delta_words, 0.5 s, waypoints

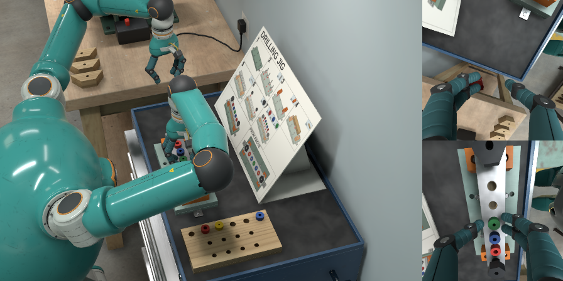R -93 1236 1246, -3 100 0, -96 -2 -27, 29, tips 0 -24 145, 12 22 147, -12 23 146. L -154 1188 1545, 0 100 1, -82 0 -57, 42, tips 0 30 146, 12 -29 146, -12 -29 147. Base. Camera 1313, -1 69 73, 100 2 0

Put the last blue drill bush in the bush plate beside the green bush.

R right 15 up 24 near 13 cw 3 close 1t500500500i500500500m500500500 L right 0t500500500i500500500m500500500 B500500500
